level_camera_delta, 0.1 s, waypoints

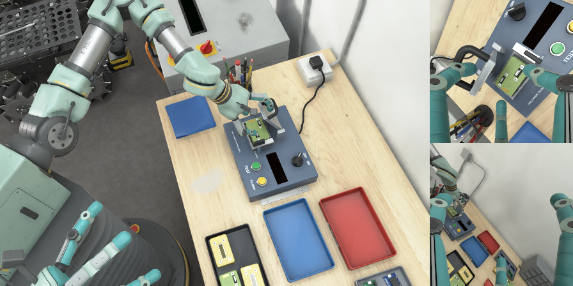R -197 544 124, 71 10 70, 71 -16 -69, 142, tips 0 -82 147, 71 41 147, -71 41 147. L 16 906 546, 52 85 2, -19 14 -97, 74, tips 0 43 147, 41 -24 147, -37 -22 147. Camera 1962, -10 88 46, 99 11 0

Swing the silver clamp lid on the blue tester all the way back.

R499500501500500500500 L558504518504499507505t500501500i505497500m499499500
